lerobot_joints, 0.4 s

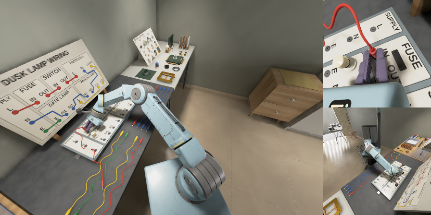R joints -18 73 41 64 7 69 49, 480 518 60, -58 67 -47, 76 65 0, 11. Torso joints 495. Base. Camera 15 165 678, 63 -17 -76, -26 -97 0
{"j1.pos": -18.0, "j2.pos": 73.1, "j3.pos": 41.2, "j4.pos": 63.9, "j5.pos": 7.3, "j6.pos": 69.4, "j7.pos": 49.4, "grip.pos": 16, "t1.pos": 494.6, "forward.pos": 0.0, "left.pos": 0.0, "turn_left.pos": 0.0}

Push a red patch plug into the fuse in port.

{"j1.pos": -18.4, "j2.pos": 75.1, "j3.pos": 40.7, "j4.pos": 63.1, "j5.pos": 7.2, "j6.pos": 68.9, "j7.pos": 48.4, "grip.pos": 0, "t1.pos": 494.3, "forward.pos": -0.2, "left.pos": -0.1, "turn_left.pos": 0.0}
